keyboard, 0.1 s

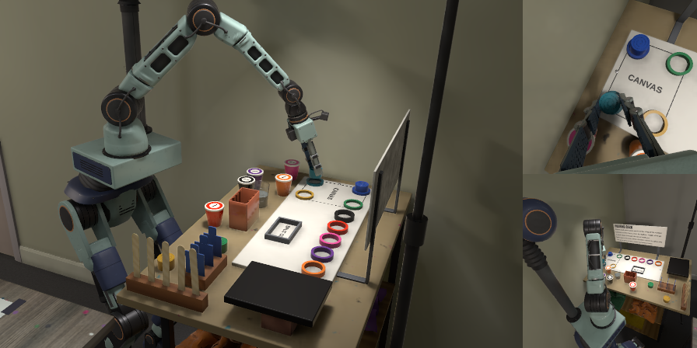R 194 702 1625, 34 93 10, 29 0 -96, 42. Base. Camera 775, 1 41 91, 100 -2 0

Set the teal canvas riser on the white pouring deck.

> f1 x8
